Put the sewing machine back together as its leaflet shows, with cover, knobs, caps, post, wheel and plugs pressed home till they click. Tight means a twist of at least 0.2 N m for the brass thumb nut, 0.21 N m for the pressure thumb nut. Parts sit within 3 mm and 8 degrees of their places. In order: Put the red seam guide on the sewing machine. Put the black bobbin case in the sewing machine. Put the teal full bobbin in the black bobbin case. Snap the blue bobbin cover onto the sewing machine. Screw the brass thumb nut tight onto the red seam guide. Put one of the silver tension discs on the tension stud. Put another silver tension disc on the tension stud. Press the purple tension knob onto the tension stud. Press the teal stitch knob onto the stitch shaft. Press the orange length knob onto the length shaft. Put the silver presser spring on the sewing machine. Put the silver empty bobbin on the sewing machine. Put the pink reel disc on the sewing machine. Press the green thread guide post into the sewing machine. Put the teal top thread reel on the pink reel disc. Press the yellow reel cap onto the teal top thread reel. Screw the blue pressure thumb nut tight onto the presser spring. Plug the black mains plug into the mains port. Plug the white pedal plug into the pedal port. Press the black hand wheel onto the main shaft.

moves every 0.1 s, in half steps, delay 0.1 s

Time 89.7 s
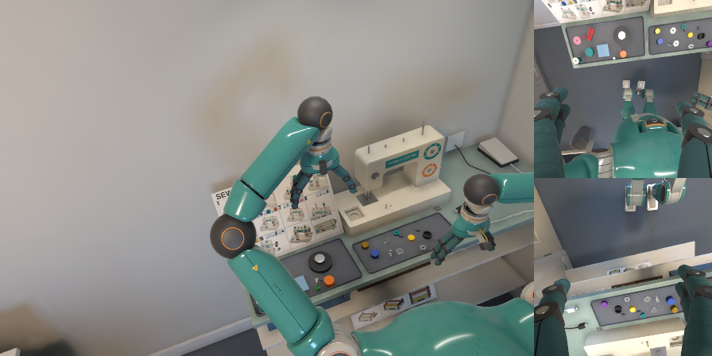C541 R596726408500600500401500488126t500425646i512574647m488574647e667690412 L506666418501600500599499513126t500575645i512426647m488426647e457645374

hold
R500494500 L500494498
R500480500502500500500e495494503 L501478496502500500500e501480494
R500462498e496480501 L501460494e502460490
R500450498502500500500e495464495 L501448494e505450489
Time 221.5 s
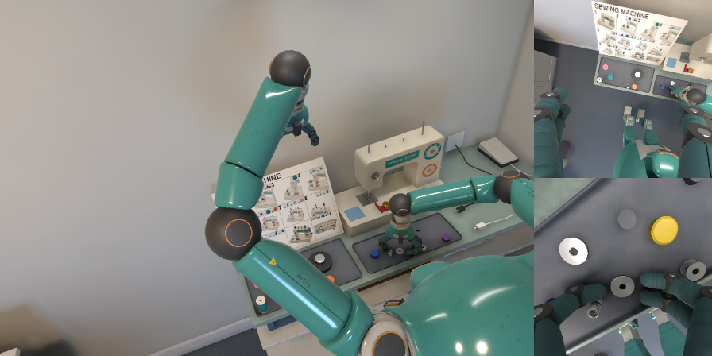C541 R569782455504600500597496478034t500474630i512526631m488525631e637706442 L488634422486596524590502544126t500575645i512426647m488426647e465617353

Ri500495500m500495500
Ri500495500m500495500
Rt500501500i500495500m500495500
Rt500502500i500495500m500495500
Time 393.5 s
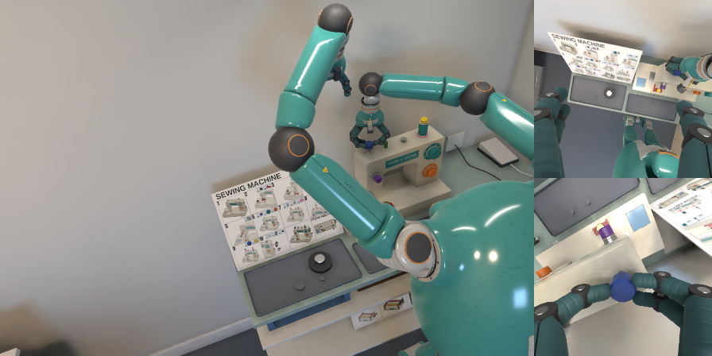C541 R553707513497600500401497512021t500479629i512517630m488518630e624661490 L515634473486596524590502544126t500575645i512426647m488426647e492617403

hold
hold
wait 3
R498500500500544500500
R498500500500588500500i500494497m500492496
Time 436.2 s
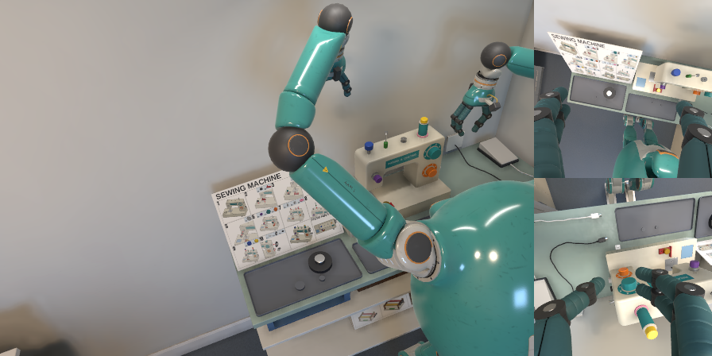C541 R630692495483598498407483467033t500473646i512522647m488523647e709662475 L515634473486596524590502544126t500575645i512426647m488426647e492617403

R522588495510432509500t500503500i500501500m500501500
R509600498512434509500i500504501m500504501
R502608499515434508500t500497502
R500608500515434508500
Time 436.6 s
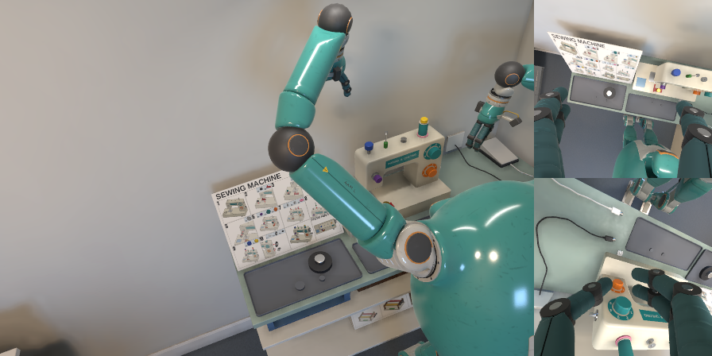C541 R634708494479598496431482430025t500478645i512520646m488520646e715666470 L514634473486596524590502544126t500575645i512426647m488426647e492617403

R500608500514436510500
R500608500516436510500
R500610498518434509500
R502612499518432509500
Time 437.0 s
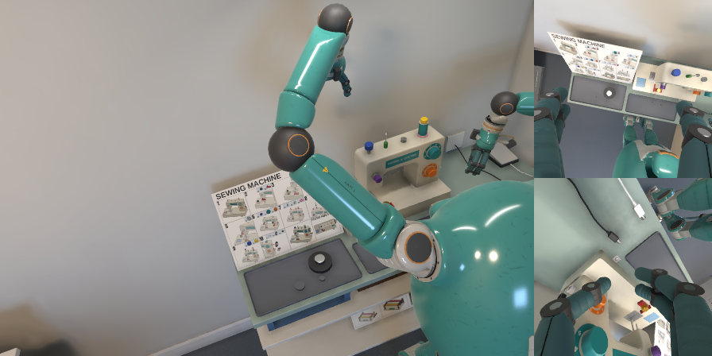C541 R634735494474596495480490403028t500477646i512522646m488522646e718678468 L515634473486596524590502544126t500575645i512426647m488426647e492617403

R502610500518434511500e501548496
R502608500518436511500e501546496
R500594498517444508500
R500568498513460505500
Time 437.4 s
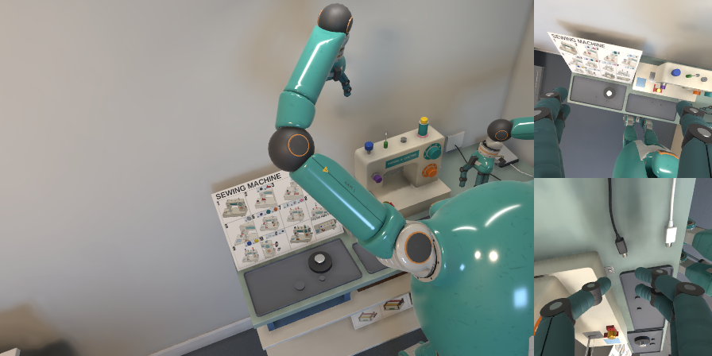C541 R634756494470595494523501403028t500477646i512522646m488522646e719687467 L515634473486596524590502544126t500575645i512426647m488426647e492617403

R500538498509476504500
R500516500
hold
hold
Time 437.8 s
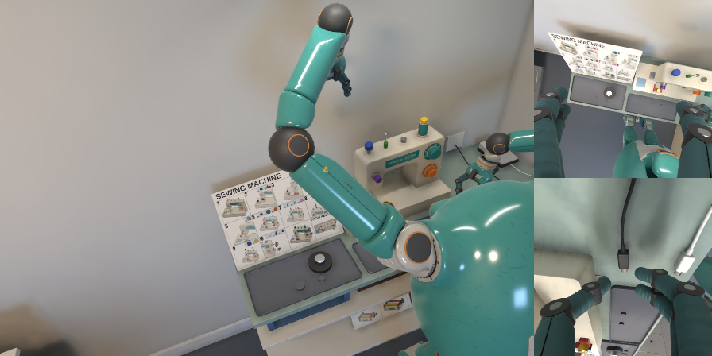C541 R634766494468595494542509410028t500477646i512522646m488522646e718692467 L515634473486596524590502544126t500575645i512426647m488426647e492617403

hold
R500514502
R499530504
R500542502
R500544502500498498500
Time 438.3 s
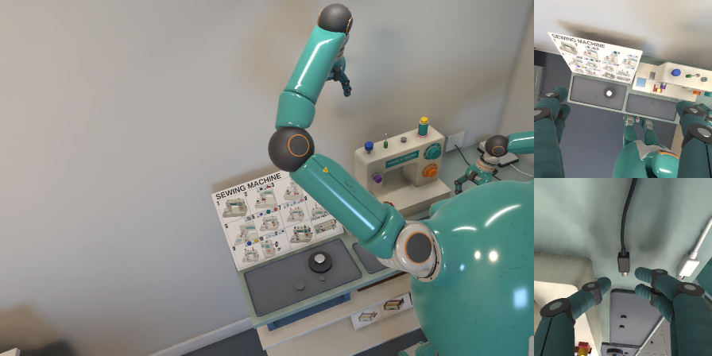C541 R634769494468595494542509410028t500477646i512522646m488522646e718694467 L514634473486596524590502544126t500575645i512426647m488426647e492617403

R502538500
R500526500t500505500i500496500m500496500
R500512500m500495500
Rt500506500i500495500m500495500
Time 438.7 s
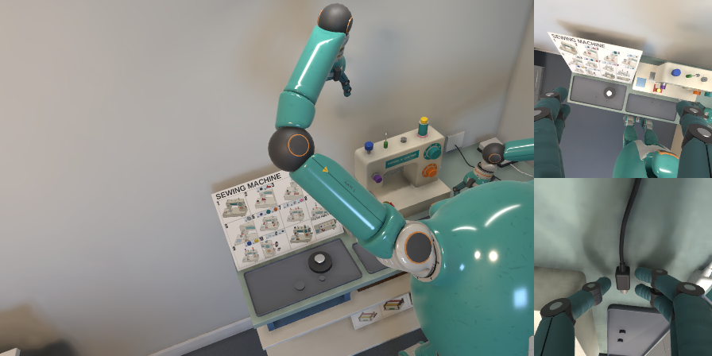C541 R634777494469595494543508410027t500478646i512522646m488522647e716699467 L515634473486596524590502544126t500575645i512426647m488426647e492617403

Rt500506500i500496500m500495500
Rt500505500i500496500m500495500
Rt500501500i500496500m500495500
Rt500506498i500496499m500496499
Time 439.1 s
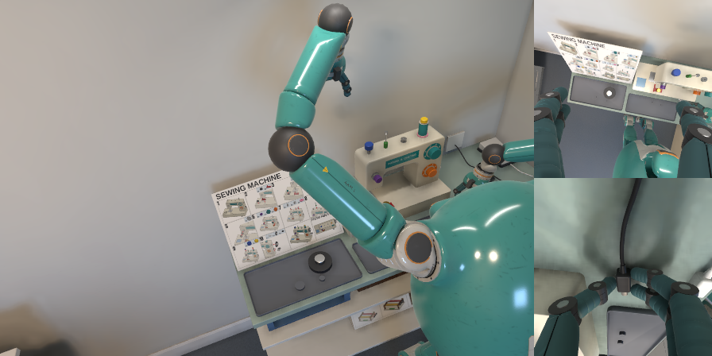C541 R634778494469595494543508410015t500484646i512517647m488516647e716699467 L515634473486596524590502544126t500575645i512426647m488426647e492617403

Rt500516493i500489496m500489496
Rt500525487i500483493m500483492
Rt500526486i500481492m500481491
Ri500480491m500479490
